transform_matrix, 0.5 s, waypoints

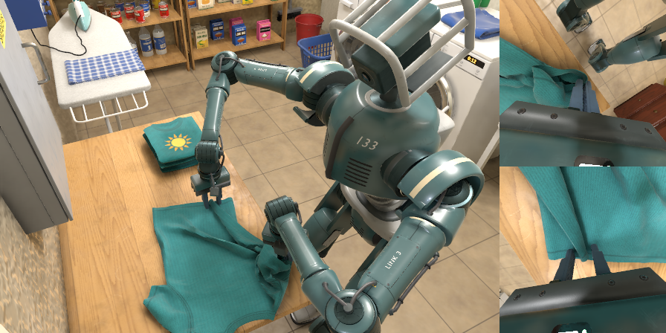R 387 -254 26, 1 0 -100, 100 2 1, 32. L 273 35 45, -19 0 -98, -65 75 12, 3. Base. Camera 622 536 928, -31 -67 -68, -91 42 0
right matrix: -0.021 1.000 0.011 0.387 1.000 0.021 -0.001 -0.254 -0.001 0.011 -1.000 0.026; gripper: 0.032
left matrix: -0.736 -0.651 -0.187 0.273 -0.662 0.749 -0.001 0.035 0.141 0.123 -0.982 0.045; gripper: 0.003
base: 0.000 0.000 0.000

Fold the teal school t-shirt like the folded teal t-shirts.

right matrix: -0.020 1.000 0.011 0.388 1.000 0.020 0.000 -0.254 0.000 0.011 -1.000 0.026; gripper: 0.019
left matrix: -0.736 -0.650 -0.187 0.273 -0.662 0.750 -0.001 0.035 0.141 0.124 -0.982 0.045; gripper: 0.005
